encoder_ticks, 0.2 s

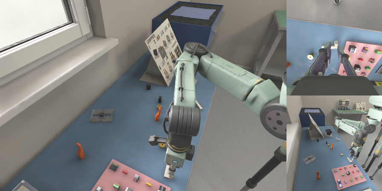R joints 29 93 -83 139 97 -93 -82, 468 205 70, 1 -1 -100, -21 98 -1, 19. Torso joints 618. Base. Camera 405 480 627, 41 -63 -66, -85 -53 -2
2376,3108,1098,3628,3148,994,1116,19,618,0,0,2048

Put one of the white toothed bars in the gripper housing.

2363,3105,1094,3624,3140,998,1109,19,618,0,0,2048
